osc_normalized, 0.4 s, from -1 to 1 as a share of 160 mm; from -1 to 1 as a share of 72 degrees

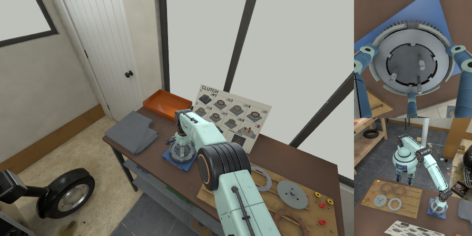R 461 507 49, 0 0 -100, 86 51 0, 123, tips 0 -72 147, 59 32 148, -61 32 147. Base. Camera 36 256 776, 59 40 -70, 56 -83 0

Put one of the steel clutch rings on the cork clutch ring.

[0.000, 0.000, 0.000, 0.000, 0.000, 0.000, -0.85, 0.000, -0.099, -0.010, 0.097, 0.066, -0.009, -0.107, 0.062, -0.013, 0.000, 0.000, 0.000]
